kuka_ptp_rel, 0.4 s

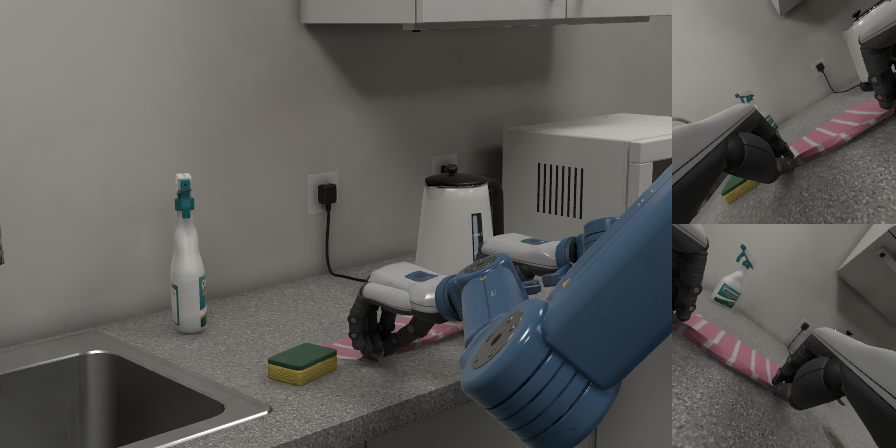R joints -47 15 19 132 -38 -43 70, 380 -573 34, 39 -36 -85, 62 -57 53, 0, tips 21 58 177, 32 72 179, 6 72 177, -18 70 173, -40 73 155. L joints 41 0 -92 91 -24 -48 79, 533 -407 33, 34 -45 -83, -62 55 -55, 0, tips 22 -60 177, 28 -78 180, 5 -69 177, -18 -70 173, -39 -73 155. Torso joints 568. Camera 500 1151 537, 7 -98 -20, -100 -7 -2

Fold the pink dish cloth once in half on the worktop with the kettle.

R: PTP_REL {A1 0.04, A2 -0.22, A3 -0.10, A4 -0.10, A5 -0.27, A6 0.16, A7 0.04}
L: PTP_REL {A1 -0.14, A2 0.03, A3 -0.03, A4 0.08, A5 -0.16, A6 -0.06, A7 0.02}
